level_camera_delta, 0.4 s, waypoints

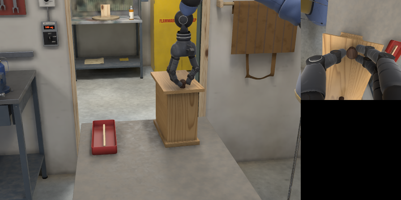R 137 493 1601, 1 100 -1, -95 1 -30, 23, tips 0 -23 176, 15 22 178, -15 23 178. Base. Camera 797, 0 34 94, 100 1 0

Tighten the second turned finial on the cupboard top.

R499501501499425502504t500498500i500502500m500502500 B500500500
